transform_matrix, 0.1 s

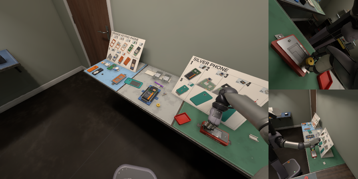R 414 -372 44, 0 0 -100, -90 43 0, 22, tips 13 21 105, 18 56 105, 3 54 106, -10 52 102. Base. Camera 129 10 587, 67 11 -73, 15 -99 0
matrix: -0.428 -0.904 -0.003 0.414 -0.904 0.428 0.004 -0.372 -0.003 0.004 -1.000 0.044; gripper: 0.022; thumb: 0.013 0.021 0.105; index: 0.018 0.056 0.105; middle: 0.003 0.054 0.106; ring: -0.010 0.052 0.102
base: 0.000 0.000 0.000

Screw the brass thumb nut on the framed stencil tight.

matrix: -0.428 -0.904 -0.002 0.414 -0.904 0.428 0.004 -0.372 -0.003 0.004 -1.000 0.044; gripper: 0.004; thumb: 0.014 0.037 0.101; index: 0.018 0.049 0.103; middle: 0.003 0.051 0.104; ring: -0.010 0.050 0.102
